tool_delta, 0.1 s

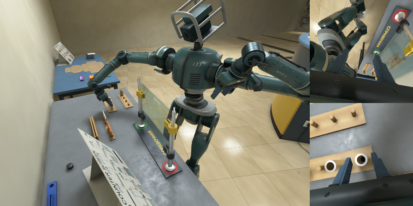R -355 651 1064, 43 88 22, 44 0 -90, 44. L 277 317 592, -19 90 38, -89 1 -46, 56. Base. Camera 721, 0 52 85, 100 0 0

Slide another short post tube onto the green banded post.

R499501500500500500460 L500500500 B500500500
